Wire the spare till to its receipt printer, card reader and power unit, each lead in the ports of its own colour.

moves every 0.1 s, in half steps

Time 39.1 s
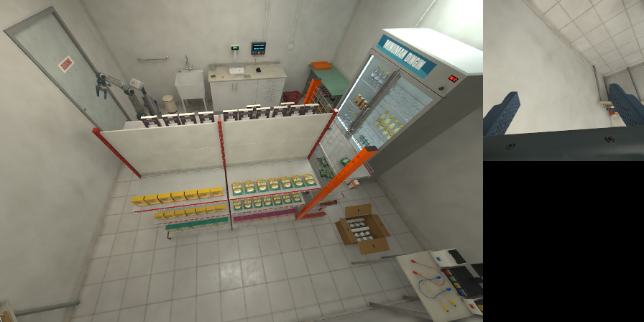C554 R095784670475580445591500458110e131810747

B582502526
B582502526
B583502526
B583502526
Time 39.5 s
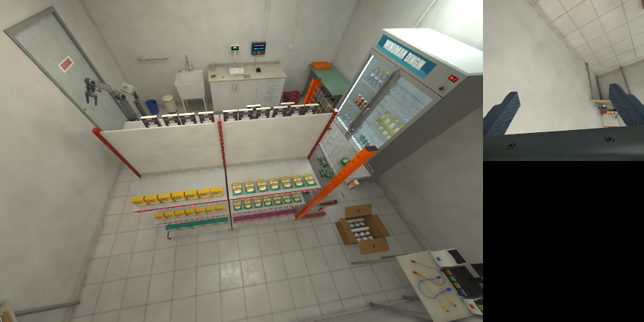C554 R084784638479580444594500465110e114810718

B584502526
B583502526
B583502527
B582502526
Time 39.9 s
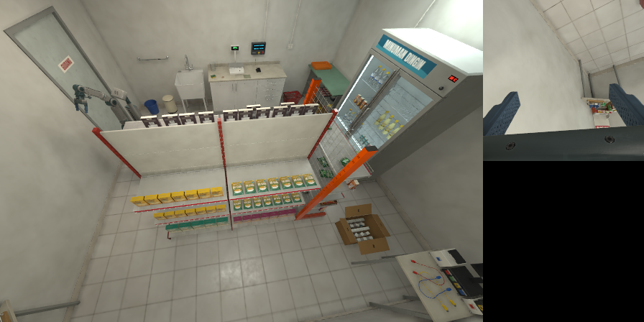C554 R075784605483580442596500472110e099810687

B582502526
B582502525
B581502526
B579502525
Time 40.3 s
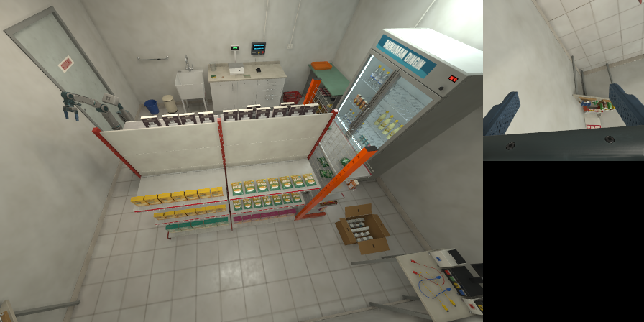C554 R069784573487580441598500479110e087810656

B578502525
B576502524
B575502523
B573502522
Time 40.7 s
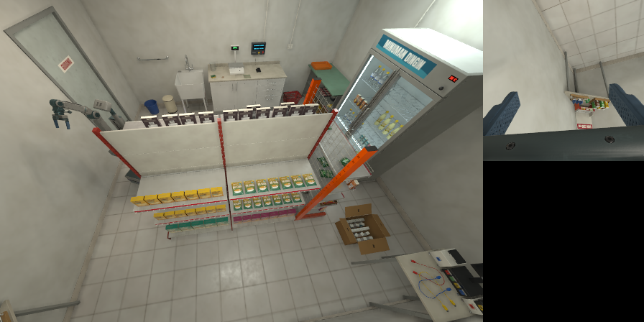C554 R066784542492580440599500486110e077810626

B572502522
B569502521
B567502520
B565501519
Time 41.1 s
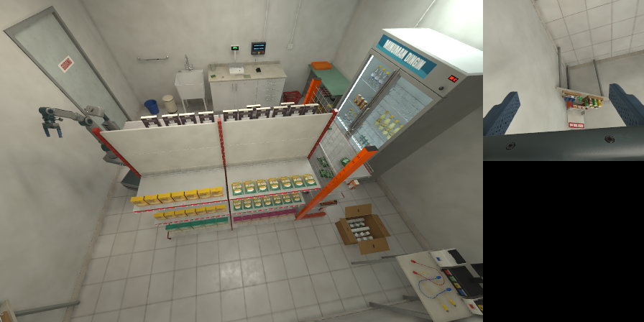C554 R064784514495580440600500492110e071810599

B563501518
B560501518
B557501519
B554501517
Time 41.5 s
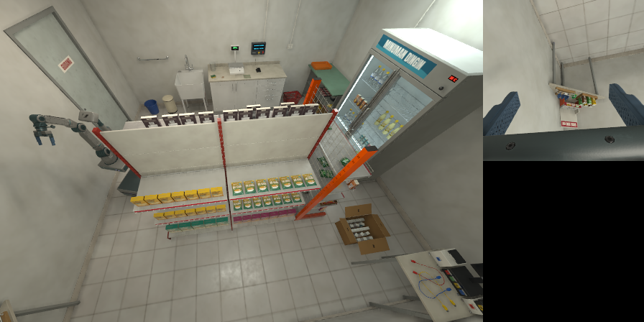C554 R064784489498580440600500497110e066810574

B551501516
B549501514
B546501513
B542501512
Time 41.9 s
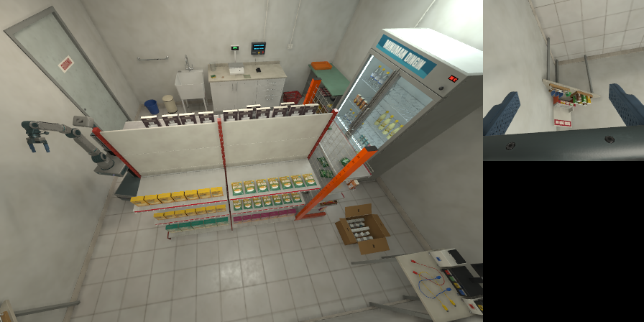C554 R066784469501580440600500502110e064810554

B538501511
B535501510
B533500508
B529500507
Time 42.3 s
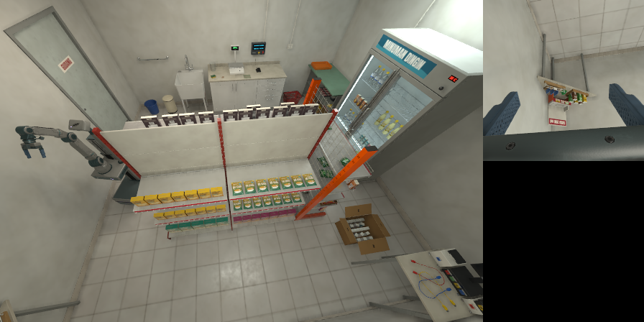C554 R067784454503580440600500505110e062810539

B525500506
B521500507
B518500505
B514500504
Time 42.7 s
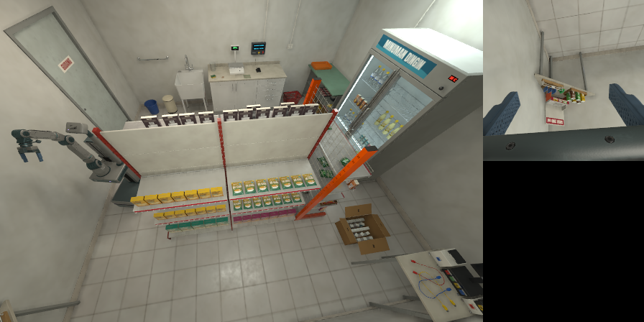C554 R068784445504580440600500507110e062810530

B511500504
B507500504
hold
B504500503
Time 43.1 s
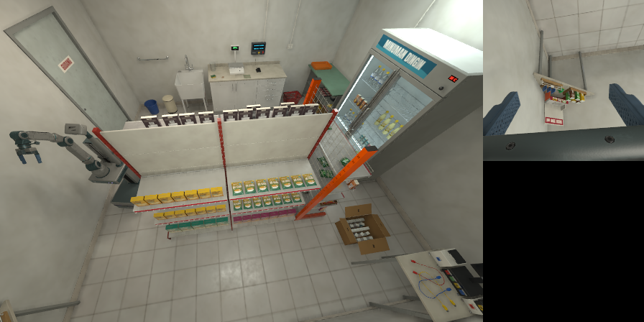C554 R068784442504580440600500507110e061810527

B510500504
B520500505
B529500505
B538500505
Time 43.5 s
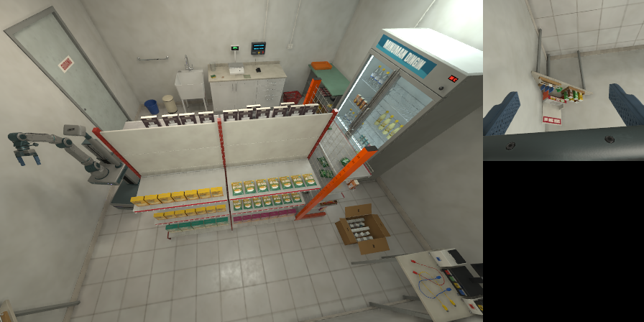C554 R069784436505580440600500509110e061810520

B545500507
B552500509
B558501511
B564501513
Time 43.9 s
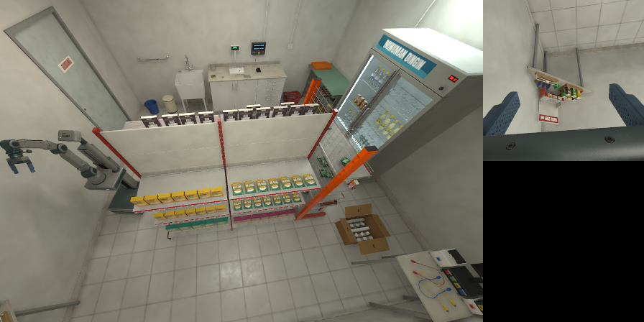C554 R071784416507580440599500511110e061810500

B569501514
B573501513
B575501514
B576501515
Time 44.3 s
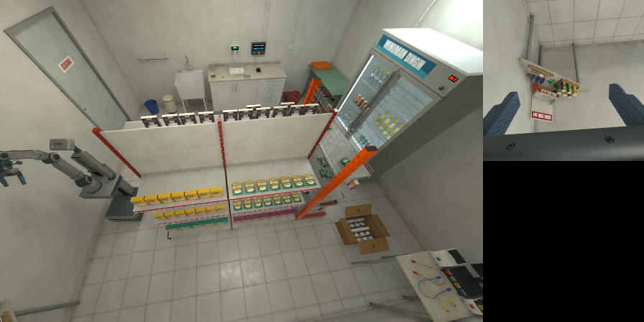C554 R074784387509580440599500515110e061810471

B577501515
B577501515
B575501515
B572501514
